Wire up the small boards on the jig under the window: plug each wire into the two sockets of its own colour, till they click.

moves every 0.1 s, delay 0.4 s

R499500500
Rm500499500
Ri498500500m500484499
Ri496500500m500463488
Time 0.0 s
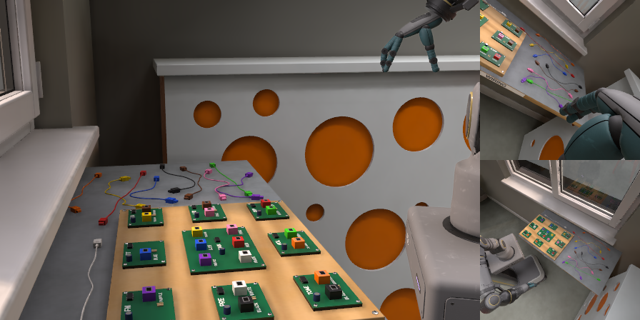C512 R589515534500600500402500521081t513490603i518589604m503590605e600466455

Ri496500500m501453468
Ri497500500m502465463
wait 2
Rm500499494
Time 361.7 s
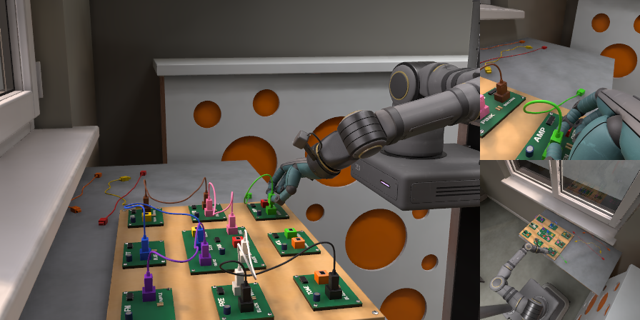C512 R514573486441580491479496598003t515527590i516549592m506538554e619522497

R499506501503496500500t502518490i504484489
R498507501503496500500t501519489i504482488
R498509500t501520488
R498509501
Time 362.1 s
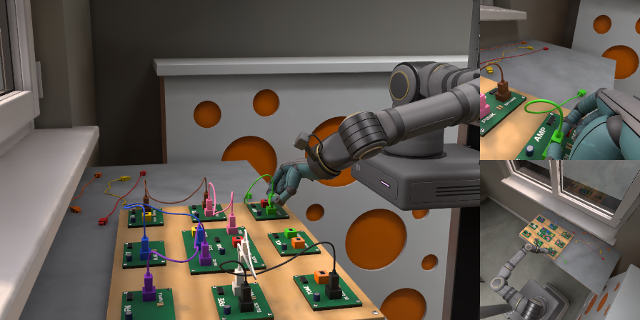C512 R514573486441580491477494597003t515527590i515549592m506538553e619522497

R498509501
R498509501
R498509501
R498510501
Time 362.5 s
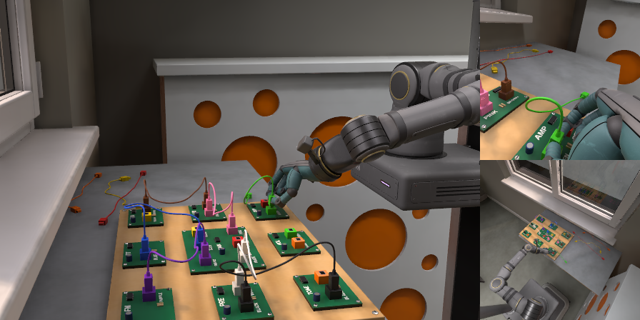C512 R514573486441580491473491596003t516527590i515549591m506538553e620523497

R498511501
R499512501
hold
hold
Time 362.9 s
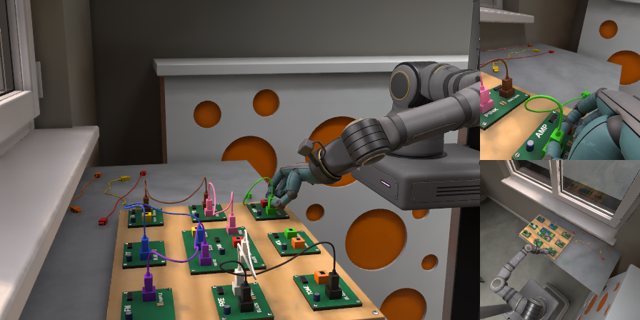C512 R514574486441580491473491596003t516528590i515549591m506538553e620523497

hold
R499505500t500510496i502489495
R500499499500500500500t500500501i500499500
R499498499t499499500i499501500
Rt499498500i498502500
Rt499497500i499502500
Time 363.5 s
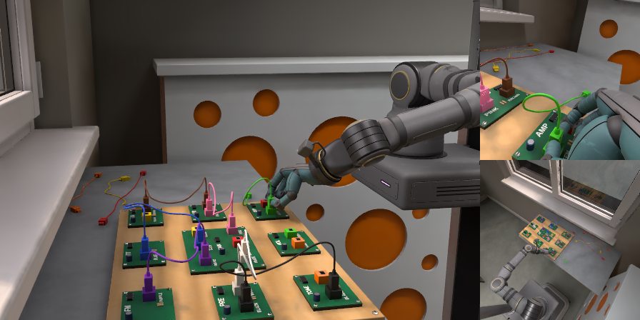C512 R514575486441580491473491596003t517528589i516549591m506538553e620524497

R500498500
R502494501t500499500
R505489502t500501500
R509482502i500500499
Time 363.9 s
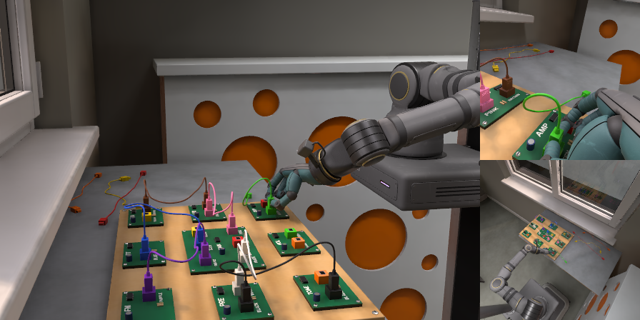C512 R514575486441580491473491596005t517527589i515551592m506538553e620524497

R511477503
R512475502i500501500m500500501
R511477503t499500500i500502500m500499505
R507484502t499499501m500498506
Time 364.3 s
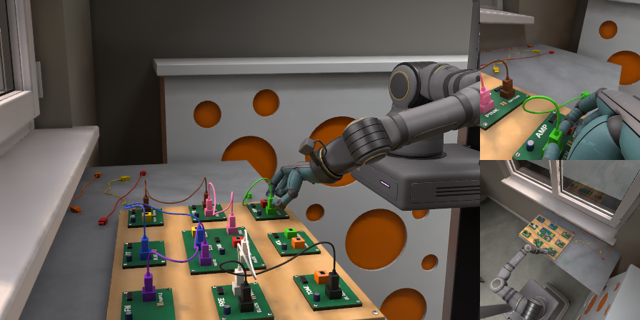C512 R515573485441580491473491596007t517525589i515552592m506538553e621523498

R504491502t499499501m500499506
Rt499499501m500500505
hold
Rt499500500
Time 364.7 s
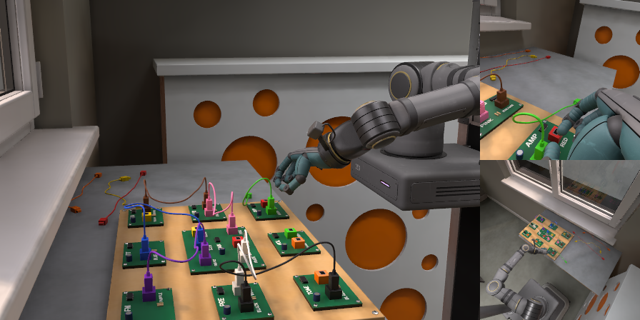C512 R518567486441580491473491596007t517526589i515553591m506537554e625519499

hold
R499498501t499497500i499503500
R499491501
R499482500501499499500
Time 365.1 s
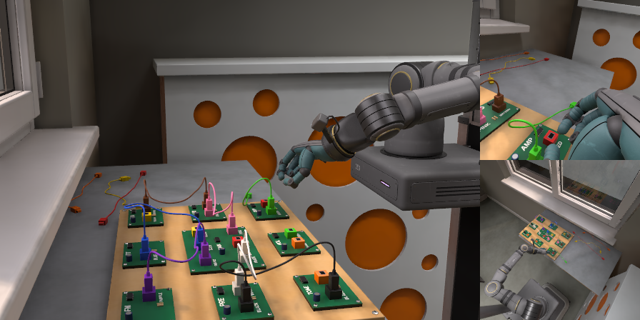C512 R520564486441580491473491596008t515525590i515554591m506536562e626518500

R499471500505496496500e500487502
R498463500509492493500
R498460501513489490500
R497462502516486489500
R495467508517485488500
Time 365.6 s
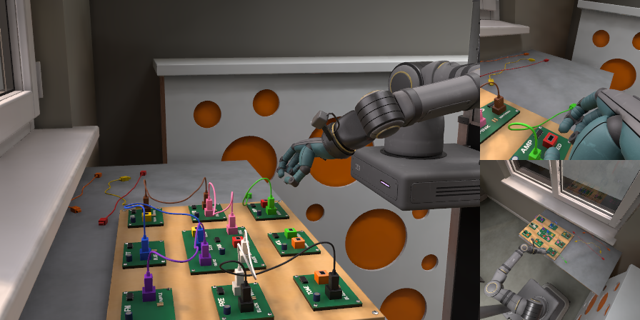C512 R519562486441580491473491596012t514522590i514557591m506536562e626517500

R492474514518485487500
R489482522518485487500
R487490527518485487500
R487496530518484487500
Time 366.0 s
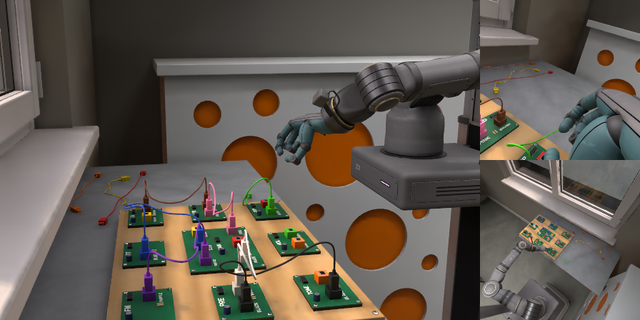C512 R519552486448585495463483591012t514522590i514557591m506536562e625511501

R486499530517484487500
R486500531517485487500
R486500531517485487500
R487500531518485487500
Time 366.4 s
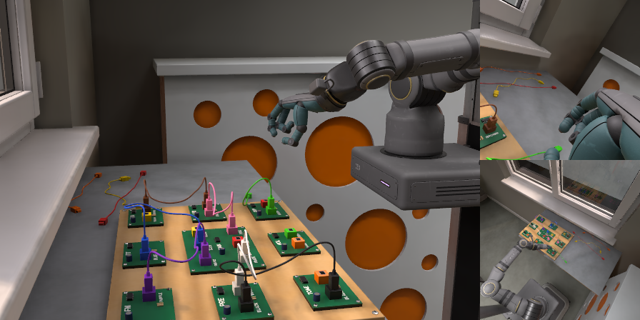C512 R517545491460592504446473580012t514522590i514557591m506536562e623503502

R487500530518484487500
R487500531518484487500
R486500530518484487500
R487500531518485487500
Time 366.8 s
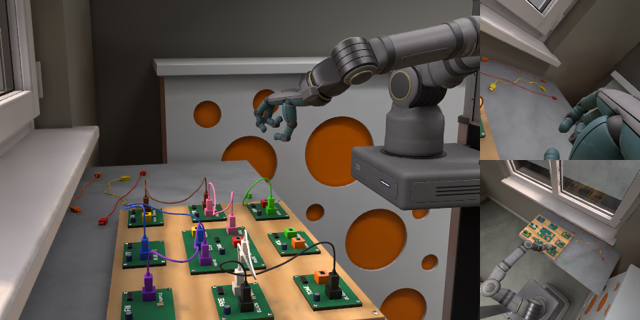C512 R514545501472595516430469565012t514522590i514557591m506536562e620498504

R487501530518485487500
R487504530518485487500
R488509528517485487500
R489516524517485487500
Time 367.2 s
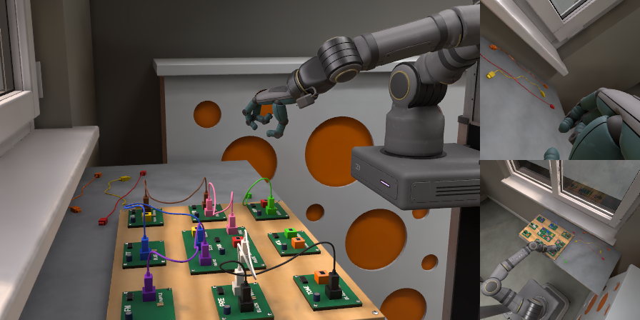C512 R510545510481594530417469546012t514522590i514557591m506536562e617493506

R492523518517485487500
R494528511518484487500
R497532506518484487500
R498534503518484487500
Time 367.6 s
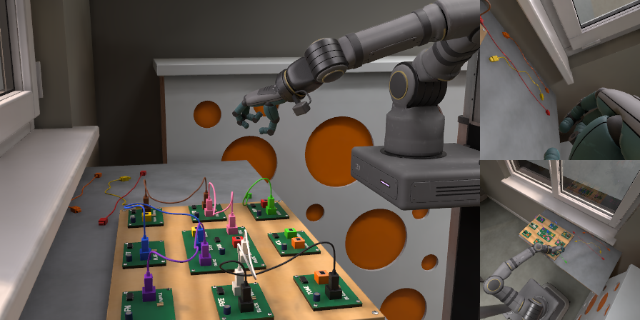C512 R507546519488589544407474526012t514522590i514557591m506536562e612489507

R499536501517485487500
R499541500515486488500
R500545500513489490500
R500545500508492493500
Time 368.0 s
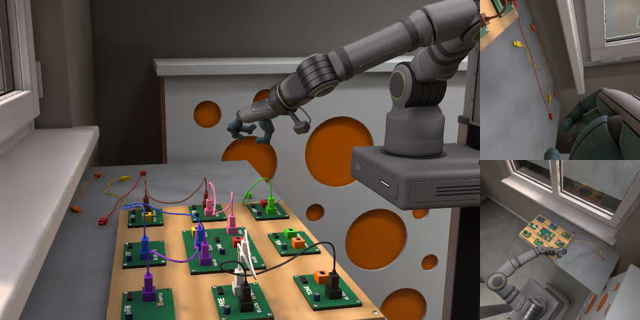C512 R505553524491581558402484507012t514522590i514557591m506536562e608489506

R500541500
R500532500
R500524501
R500515501500500500500
